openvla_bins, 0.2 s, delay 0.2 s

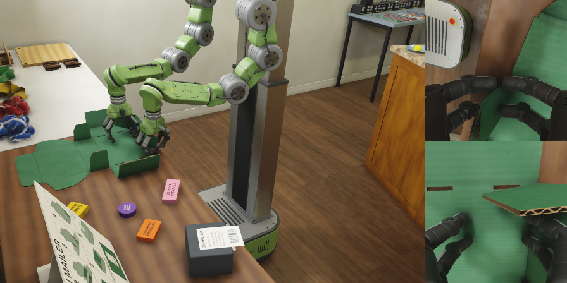R -370 -25 1593, -3 86 50, 86 -23 45, 71, tips 19 -43 145, 18 44 146, -18 44 146, -18 -42 145. L -228 31 1500, -8 82 57, -71 35 -61, 6, tips 18 14 126, 18 -7 123, -18 -14 127, -18 11 124. Base. Camera 800, 3 -87 -50

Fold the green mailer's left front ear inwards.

128 128 128 128 128 128 110 128 128 128 128 127 128 128 127 127 128 128 128 128 127 129 128 128 128 0 128 121 128 128 133 127 128 133 128 128 123 127 128 128 128
